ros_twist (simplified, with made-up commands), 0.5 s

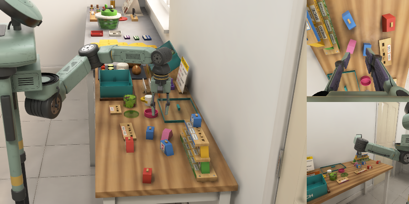R 714 23 144, 1 0 -100, -95 32 -1, 43. Base. Camera 218 -1609 926, 25 88 -40, 96 -26 3

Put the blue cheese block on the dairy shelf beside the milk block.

twist: {linear: {x: -0.056, y: 0.054, z: -0.104}, angular: {x: -0.01, y: -0.01, z: -0.09}}
gripper: {position: 0.043}
cmd_vel: {linear: {x: 0.000, y: 0.000}, angular: {z: 0.000}}
